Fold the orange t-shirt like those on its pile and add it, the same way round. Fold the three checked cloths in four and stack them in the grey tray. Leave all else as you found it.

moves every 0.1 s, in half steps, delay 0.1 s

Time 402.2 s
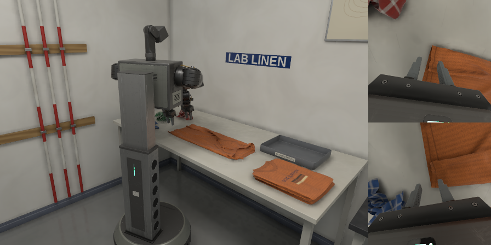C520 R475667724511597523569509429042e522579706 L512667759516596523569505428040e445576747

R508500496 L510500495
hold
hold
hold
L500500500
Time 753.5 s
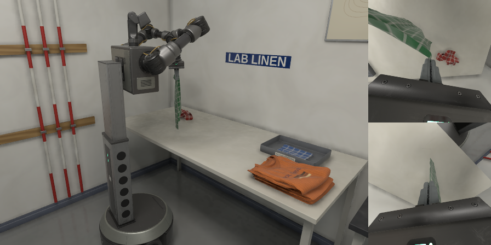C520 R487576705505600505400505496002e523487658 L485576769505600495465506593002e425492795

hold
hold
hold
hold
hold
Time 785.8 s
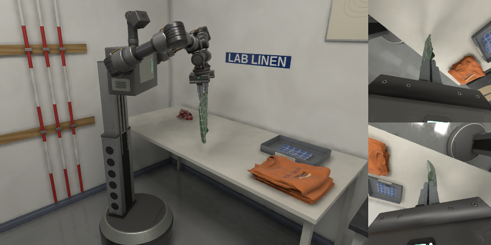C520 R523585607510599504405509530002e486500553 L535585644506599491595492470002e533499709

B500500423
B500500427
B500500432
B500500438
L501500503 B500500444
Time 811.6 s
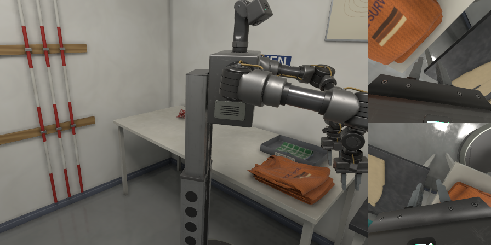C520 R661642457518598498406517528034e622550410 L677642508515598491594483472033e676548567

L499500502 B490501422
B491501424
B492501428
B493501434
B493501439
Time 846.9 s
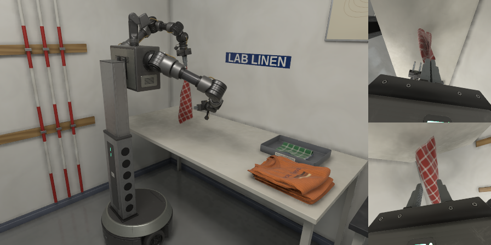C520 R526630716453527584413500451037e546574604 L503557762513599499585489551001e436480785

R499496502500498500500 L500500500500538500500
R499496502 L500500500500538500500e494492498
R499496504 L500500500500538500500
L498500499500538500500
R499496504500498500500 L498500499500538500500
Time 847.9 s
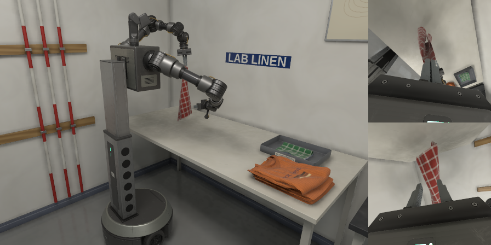C520 R525628718452527583414500450037e546574606 L503557762510599492599490490001e435478784

R498496506 L500498500500538500500
R498496506 L500500500500538500500
R496494505 L497500501500536500500
R496494505500498500500 L498500499500536500500
R496494505 L498498499500538500500e501490485
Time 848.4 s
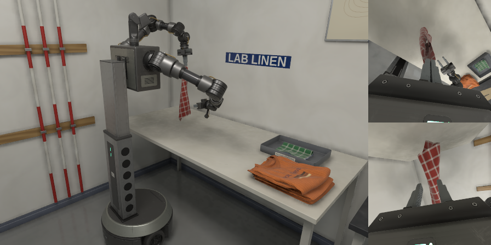C520 R525627719451526583414500449037e546574606 L503558762507599490592490463001e435477783

R497494508500496500500 L500500500500538500500
R497494508500496500500 L500500500500538500500
R497492508502496501500 L500500500500536500500
R495492507 L500498500500536500500
R495490507502496501500 L498500499500536500500
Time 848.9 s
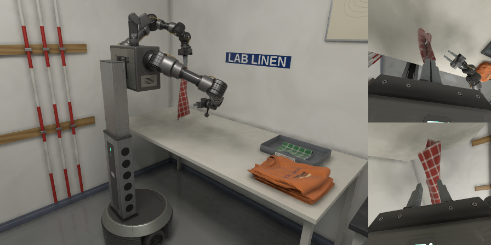C520 R524626721448526582416500446037e547573608 L503557762503599488575490435001e436476779

R495490509 L498500499500538500500
R497490509500496500500 L498500499500538500500
R496490511499496502500 L500500500500538500500
R496490511 L500498500500536500500
R494490511502496501500e506492513 L500500500500538500500
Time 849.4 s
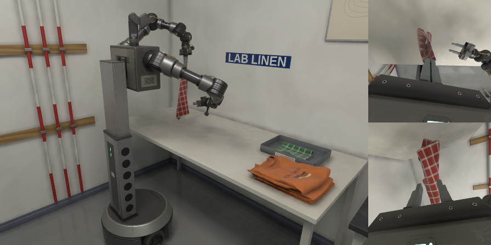C520 R523623723446525580417500444037e548573611 L503557762499599488552490415001e437474776

R494490511 L500498500500538500500
R494488511500496500500 L499500502500538500500
R496490511500496500500 L500500500500536500500
R494488511 L500500500500536500500
R494490511502496501500 L500500500500536500500
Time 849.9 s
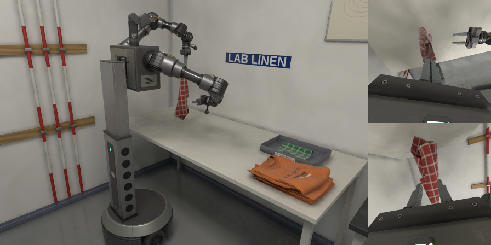C520 R522621725443525579419500442037e549572613 L503557762496599488526490404001e439473772

R494488511 L499500502500538500500
R496490511502496501500 L498500499500538500500
R497488509500496500500 L498498499500538500500
R497488509500496500500 L498498499500538500500
R497490509500496500500 L500500500500536500500e508504490
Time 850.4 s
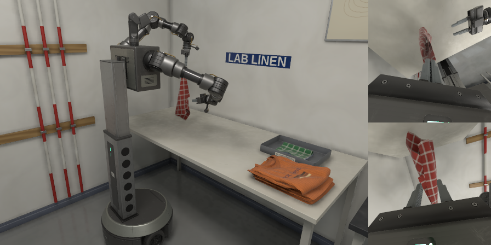C520 R521619728441524577421500439037e550571616 L503557762492599490496490401001e440472768

R494490511501496503500 L500500500500538500500
R495490513501496503503 L500500500500538500500e509506493
R495488513502496501500 L499500502500538500500
R494488511500496500500 L498500499500536500500e509504493
R494488511500496500500 L498500499500536500500
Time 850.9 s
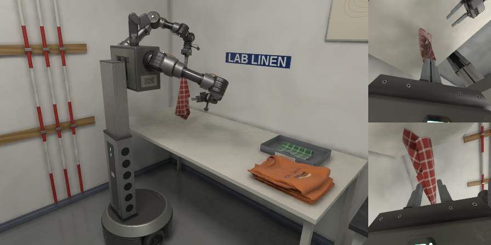C520 R520616730438523575423500436040e551571619 L503557762490599493463490408001e442473765

R494488511500496500500 L498500499500536500500
R494490511502496501500 L500500500500538500500e508502490
R494488511502496501500 L500498500500538500500
R494488511502496501500 L500498500500538500500e508506495
R495488513500496500500 L499500502500538500500
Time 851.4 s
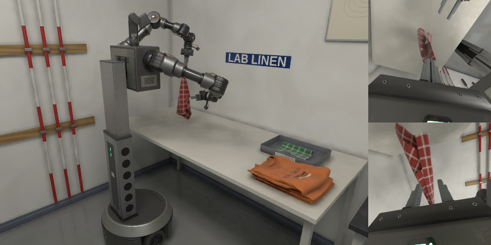C520 R519613733436522573425500434040e551570622 L503557762488599496437490423001e443473763

R495488513500496500500 L500500500500538500500e507504494
R495488513500496500500 L498500499502536501500
R494490511502496501500 L498500499500534500500e506502496
R495492509502496501500 L498500499500528500500
R498492506 L500500500500522500500
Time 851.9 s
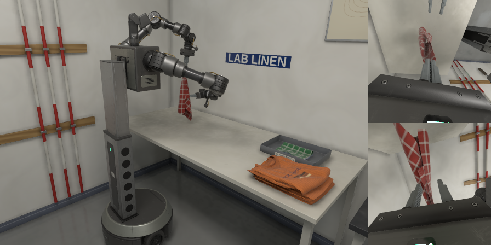C520 R518611736433521571427500432040e552569625 L503557762487599500419490443001e444473761

R499494504 L500500500500514500500
hold
L500498500500502500500
hold
hold
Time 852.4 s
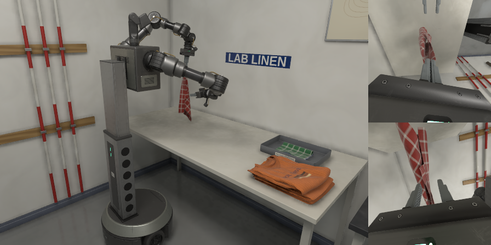C520 R517610736433521571428501431040e552569626 L503557762487599501413490452001e444473761

hold
hold
L498500499
hold
hold
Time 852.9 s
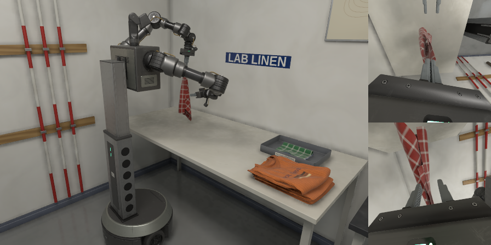C520 R517610736433521571428501431040e552569626 L503557762487599501413490452001e444473760

hold
hold
hold
hold
hold
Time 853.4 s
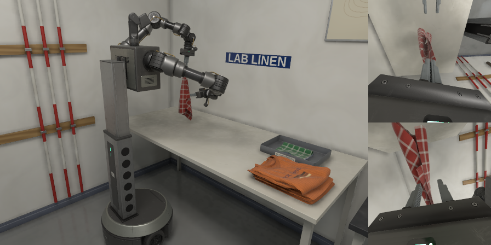C520 R517610736433521571428501431040e552569626 L503557762487599501413490452001e444473761

hold
hold
hold
R499500504500498500500
R499502508499494502497
R499504515499490502500
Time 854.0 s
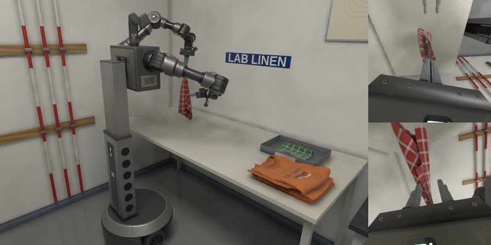C520 R517610737431521570429500430040e552569627 L503557762487599501413490452001e444473761

R501508522500486500500
R500510528500482500500
R499512532502480501495
R500512536501478503500
R500514536501478503500
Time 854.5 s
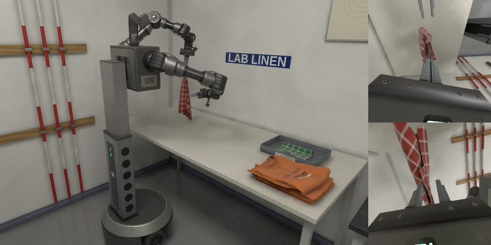C520 R518613743422519559439500420032e552569641 L503557762487599501413490452001e444473760

R501512537500478500500
R500514534500478500495
R500512534500476500500
R500514534501476503500
R501510532502480501500
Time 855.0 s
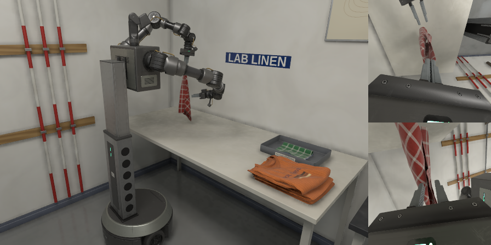C520 R518615751412518544456500410027e548567664 L503557762487599501413490452001e444473760

R501510526500484500497
R500504517500488500500
R500502511500492500500
hold
hold
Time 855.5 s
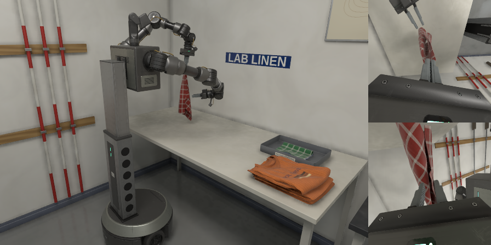C520 R518617755408517535464500407024e542566676 L503557762488599501413490452001e444473760

hold
hold
hold
hold
hold
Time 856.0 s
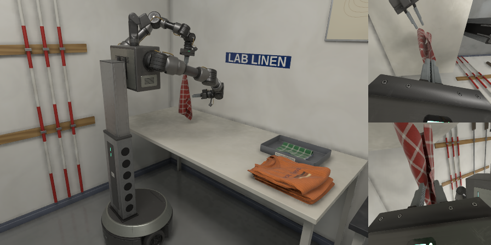C520 R518617755408518536464500407024e542566676 L503557762487599501413490452001e444473760

hold
R498502499
R496502501
R490502503
R485502505500500500497
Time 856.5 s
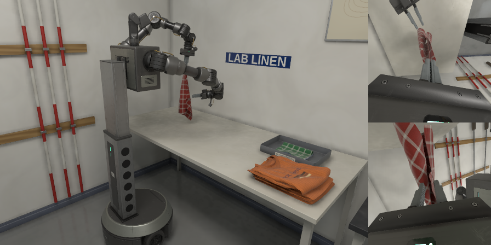C520 R518617755408517536464500407024e542567676 L503557762487599501413490452001e444473761

R481504506
R479504505
R479504505
R479504505
R478504507
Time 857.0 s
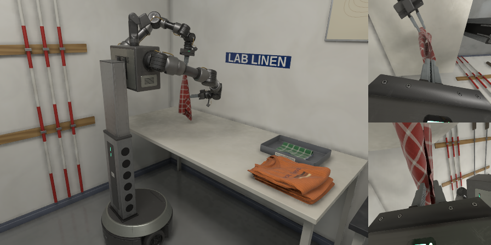C520 R513618757408518536464500407021e542568676 L503557762487599501413490452001e444473761

R476504506
R481504506
R483504505
R488504504
R491502501500500500497
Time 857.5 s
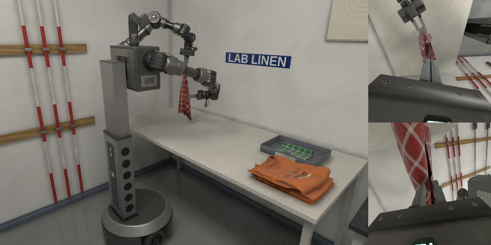C520 R509619758408518536464500407021e542569676 L503557762487599501413490452001e444473761

R496500501
hold
hold
hold
hold
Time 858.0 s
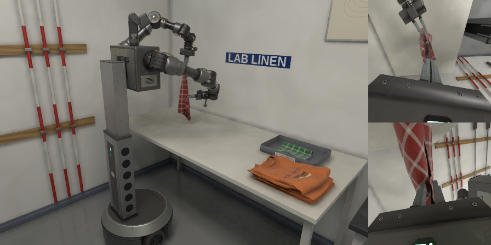C520 R508619758408517536464500407018e542569676 L503557762487599501413490452001e444473761

hold
hold
hold
hold
hold
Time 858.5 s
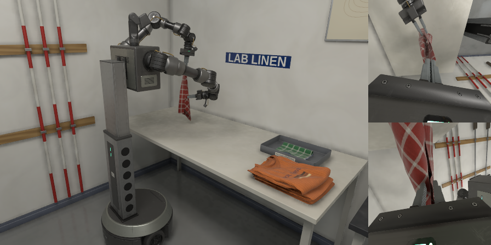C520 R508619758408517536464500407018e542569676 L503557762487599501413490452001e444473761

hold
R500500500500500500496
R501500498
R501502496500500500482
R504500495
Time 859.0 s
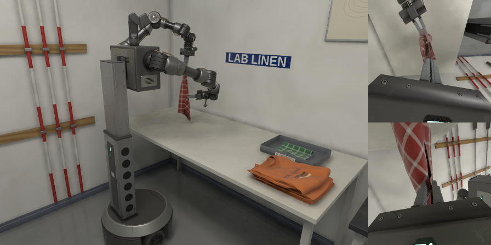C520 R508619758408517536464500407007e542569676 L503557762487599501413490452001e444473761

R504500495
hold
hold
hold
hold
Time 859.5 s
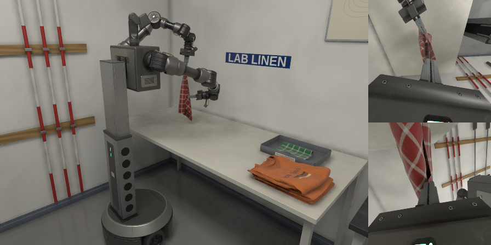C520 R509619758408517536464500407002e542569676 L503557762487599501413490452001e444473761

hold
hold
hold
hold
hold
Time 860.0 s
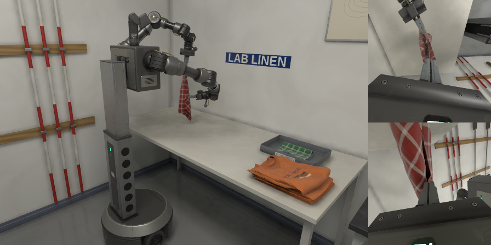C520 R509619758408517536464500407002e542569676 L503557762487599501413490452001e444473761

hold
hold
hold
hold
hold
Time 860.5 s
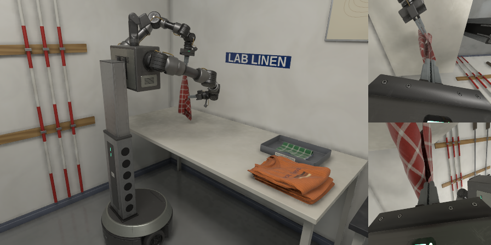C520 R509619758408517536464500407002e542569676 L503557762487599501413490452001e444473761

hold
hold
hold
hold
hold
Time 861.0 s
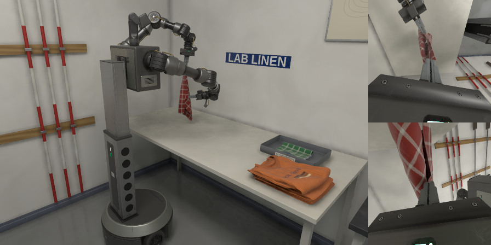C520 R509619758408517536464500407002e542569676 L503557762487599501413490452001e444473761

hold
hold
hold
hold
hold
R506500496499500497500 L499500497
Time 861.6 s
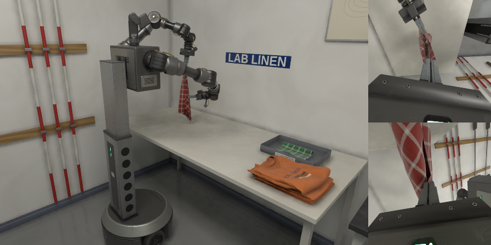C520 R509619758408517536464500407002e542569676 L503557762487599501413490452001e444473761

R512498490498500495500 L498502495499496497500
R522496480496500488500 L495504492498492495500
R532496471494500483500 L492508486498488495500
R543492465492500476500 L490510481496486492500
R547490458489500472500 L487512476495486492500
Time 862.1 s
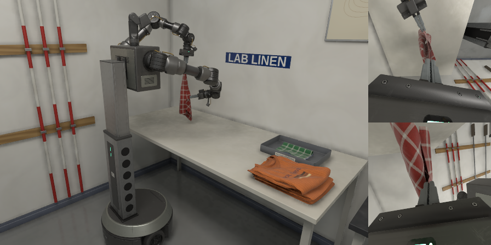C520 R514619754410526535464500407002e545564673 L502559760490599499416491447001e443473764

R549486454489498471500 L486512476495484490500
R546486455489498471500 L486512476495484490500
R546484455489500471500 L486512476495482490500
R544482454488500470500 L486514474493482489500
R545478453488500468500 L484514473493482491500
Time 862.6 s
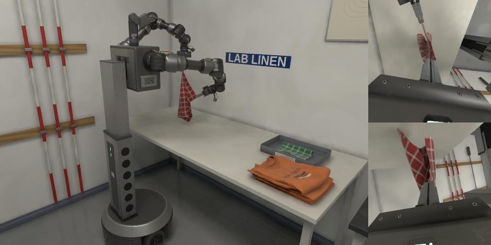C520 R526615742420552531463500407002e552545663 L498562754500600494424496435001e437474775

R542476454488498468500 L485514471495482492500
R539472452488498470500e509416476 L485514471495482490500
R539470451488500470500 L484516469495482490500
R538466450488500470500 L482518468495484490500
R535464451488500468500 L482518468495484490500
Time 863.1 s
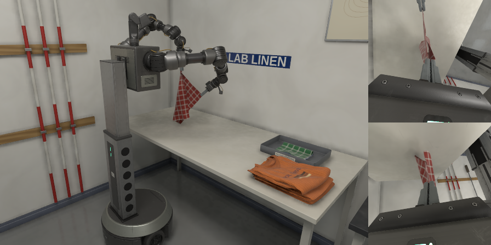C520 R535609730436572525463500407002e554527656 L495566747508599490434498425001e434476782

R532460452488498468500e495430473 L484516469495482490500
R532458454488500468500e493436472 L484516469495482490500
R527456456488500470500e491442478 L484516469495482492500
R523456461489500471500e490444475 L483516470495484492500
R520454463490500469500e490450475 L482514472495484492500
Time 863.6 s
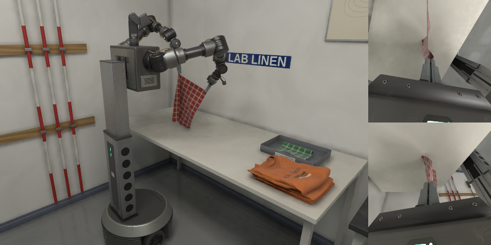C520 R542599720456588518464501407002e553512650 L491570739518598488445500416001e434478786

R518452464492500469500 L482516472496486492500
R514448462492500469500 L482514472496486492500
R509446463492500469500 L482514472496486492500
R507444462492500469500 L482514472496484492500
R504442465492502469500 L484514475496484492500
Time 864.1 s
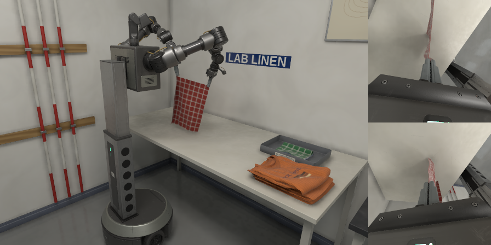C520 R545588712477596513464504407002e550502644 L488573734525596487454500411001e434479786

R503446469491502471500 L485514477496486494500
R501452473492502476500 L485512482496490494500
R501464481494500483500 L488508487499492497500
R502476488496500488500 L490506492500494500500
hold
